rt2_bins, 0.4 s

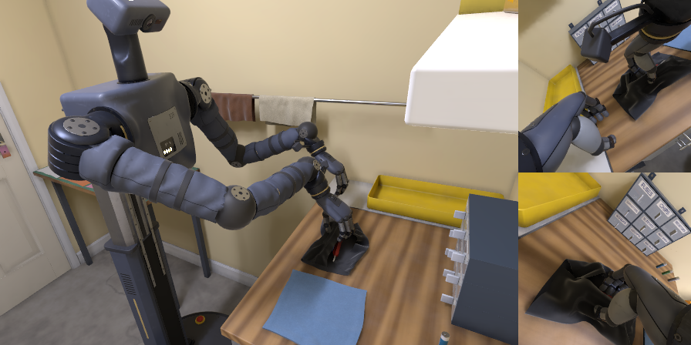R 545 134 175, -9 2 -100, 97 -21 -10, 29, tips 15 25 124, 21 68 125, 4 69 125, -12 68 122, -28 70 109. L 506 299 218, -3 -10 -99, -95 31 0, 36, tips 15 -21 124, 21 -72 126, 4 -72 125, -13 -73 122, -28 -75 109. Base. Camera 608 -654 768, -32 84 -44, 95 31 -8

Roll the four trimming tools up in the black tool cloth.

0 131 128 129 128 129 128 214 129 136 126 128 122 127 128 124 128 128 127 128 128 127 128 128 128 128 128 128 128 160 128 128 128 128 128 128 128 128 128 128 128 128 128 128 128 128 128 128
